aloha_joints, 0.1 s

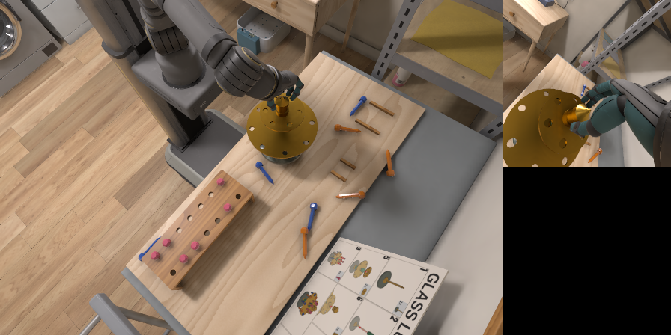R joints 30 16 18 85 32 80 -95, 471 -5 235, 0 -1 -100, 24 97 -1, 38, tips 13 14 105, 20 65 105, 6 65 105. Torso joints 525. Base. Camera 707 -325 804, -30 24 -92, 76 64 -8
[0.526, 0.279, 0.313, 1.491, 0.561, 1.403, -1.657, 0.47, 0.013, 0.014, 0.105, 0.020, 0.065, 0.105, 0.006, 0.065, 0.105, 0.525, 0.000, 0.000, 0.000]

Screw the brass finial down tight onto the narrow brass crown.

[0.482, 0.481, 0.368, 1.226, 0.432, 1.697, -1.914, 0.34, 0.013, 0.020, 0.105, 0.020, 0.060, 0.105, 0.005, 0.059, 0.105, 0.525, 0.000, 0.000, 0.000]
